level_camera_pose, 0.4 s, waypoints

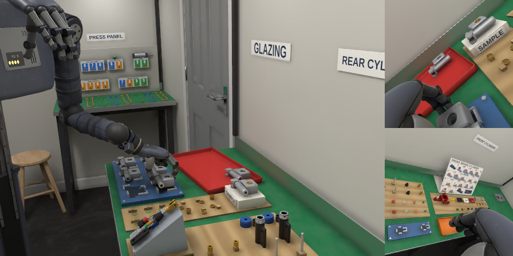R -280 55 758, 0 100 0, 90 0 -44, 96, tips 15 -12 123, 21 106 124, 4 106 125, -13 107 122, -28 104 102. L -114 519 1219, 20 98 5, -94 21 -26, 50, tips 15 -13 124, 23 -78 125, 7 -78 125, -10 -43 56, -22 -41 51. Base. Camera 566, -1 27 96, 100 3 0
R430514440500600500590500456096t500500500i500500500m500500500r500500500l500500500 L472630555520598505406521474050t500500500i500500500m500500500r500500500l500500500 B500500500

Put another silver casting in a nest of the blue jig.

L472631555519598506406520474035t502470494i499515497m500515496l501501501
